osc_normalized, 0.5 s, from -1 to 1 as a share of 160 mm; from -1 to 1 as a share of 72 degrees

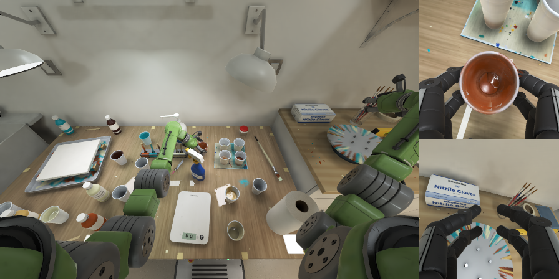R 625 -702 422, 79 -36 -50, -10 -88 47, 22, tips 18 -19 146, 18 19 146, -18 19 146, -18 -19 146. L 664 47 49, 15 -55 -82, -97 -26 0, 44, tips 18 30 146, 18 -29 146, -18 -27 146, -18 28 146. Base. Head 0 48. Camera 113 -2 755, 67 0 -75, 0 -100 0

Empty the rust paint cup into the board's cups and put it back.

[0.000, 0.000, 0.000, 0.000, 0.000, 0.000, 0.66, 0.000, 0.000, 0.000, 0.000, 0.000, 0.000, 0.000, 0.000, 0.000, 0.000, 0.000, 0.000, 0.000, 0.000, 0.000, 0.000, 0.000, 0.000, 0.23, 0.000, 0.043, 0.006, 0.000, -0.066, 0.012, 0.000, -0.050, 0.008, 0.000, 0.058, 0.011, 0.000, 0.000, 0.000, 0.000, 0.000]
